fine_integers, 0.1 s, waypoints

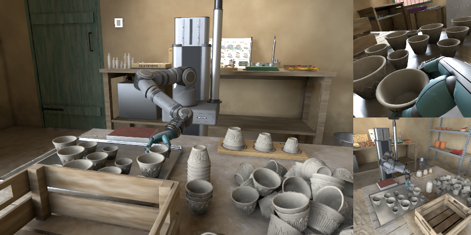R 614 11 34, 80 21 -56, 25 -97 0, 48, tips 13 7 104, 18 70 105, 3 66 105. Base. Camera 1384 247 379, -95 -21 -25, -22 98 0
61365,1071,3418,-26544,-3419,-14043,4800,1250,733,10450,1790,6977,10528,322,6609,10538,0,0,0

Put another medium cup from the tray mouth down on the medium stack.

55010,-5371,4922,-31052,-3948,-1317,3300,1286,2106,10338,1789,6105,10442,341,5923,10428,37,-76,5
